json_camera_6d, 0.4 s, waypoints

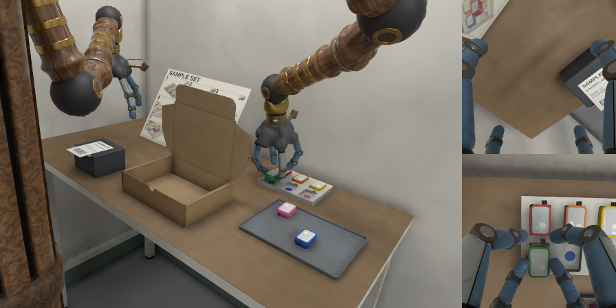R 151 43 1148, 9 80 59, 14 58 -80, 55, tips 0 -37 179, 36 0 179, 0 37 179, -37 0 179. L -409 -164 1212, -9 92 38, 78 30 -54, 195, tips 0 110 179, 110 0 179, 0 -110 179, -110 0 179. Base. Camera 1319, 9 -92 -38
{"right": {"position": [0.151, 0.043, 1.148], "rotation": [0.986, -0.157, 0.059, 0.140, 0.579, -0.804], "gripper": 0.055, "thumb": [0.000, -0.037, 0.179], "index": [0.036, 0.000, 0.179], "middle": [0.000, 0.037, 0.179], "ring": [-0.037, 0.000, 0.179]}, "left": {"position": [-0.409, -0.164, 1.212], "rotation": [0.614, -0.250, 0.749, 0.784, 0.304, -0.542], "gripper": 0.195, "thumb": [0.000, 0.110, 0.179], "index": [0.110, 0.000, 0.179], "middle": [0.000, -0.110, 0.179], "ring": [-0.110, 0.000, 0.179]}, "base": [0.000, 0.000, 0.000]}

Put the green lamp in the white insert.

{"right": {"position": [0.150, 0.052, 1.151], "rotation": [0.987, -0.155, 0.051, 0.134, 0.588, -0.797], "gripper": 0.040, "thumb": [0.000, -0.037, 0.178], "index": [0.037, 0.000, 0.179], "middle": [-0.005, 0.030, 0.177], "ring": [-0.031, 0.004, 0.176]}, "left": {"position": [-0.409, -0.164, 1.212], "rotation": [0.614, -0.251, 0.748, 0.784, 0.304, -0.541], "gripper": 0.195, "thumb": [0.000, 0.110, 0.179], "index": [0.110, 0.000, 0.179], "middle": [0.000, -0.110, 0.179], "ring": [-0.110, 0.000, 0.179]}, "base": [0.000, 0.000, 0.000]}
